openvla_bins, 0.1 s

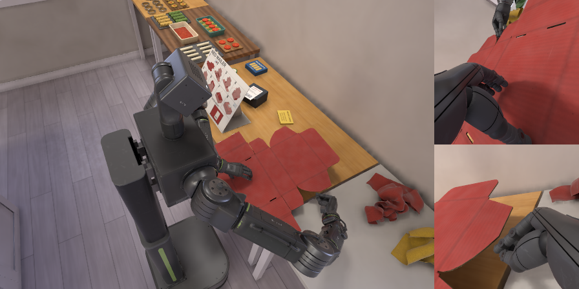R 436 222 1120, -40 -26 88, 86 -45 26, 0, tips 10 38 101, 20 38 104, 3 42 106, -10 42 102, -23 43 92. L 115 159 1233, 41 45 79, -89 3 45, 76, tips 12 5 104, 18 -83 106, 3 -84 105, -10 -85 102, -23 -83 89. Base. Camera 1884, 1 -64 -77

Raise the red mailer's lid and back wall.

124 117 140 132 128 126 0 128 128 128 128 128 128 128 128 128 128 128 128 128 128 128 128 128 129 126 124 132 240 128 128 128 128 128 128 128 128 128 128 128 128 128 128 128 128 128 128
